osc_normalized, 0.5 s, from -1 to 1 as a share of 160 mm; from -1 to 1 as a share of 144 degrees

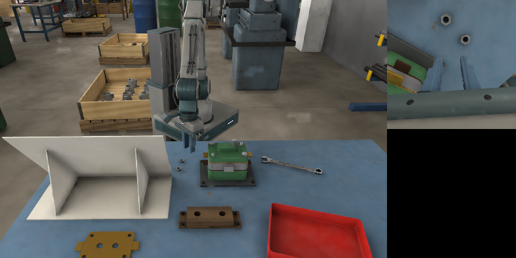R 279 -301 77, 0 0 -100, -98 19 0, 26. Base. Camera 837 -902 635, -57 64 -51, 75 66 -1

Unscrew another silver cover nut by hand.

[0.314, 0.117, 0.310, 0.000, -0.001, -0.389, 0.53, 0.000, 0.000, 0.000]
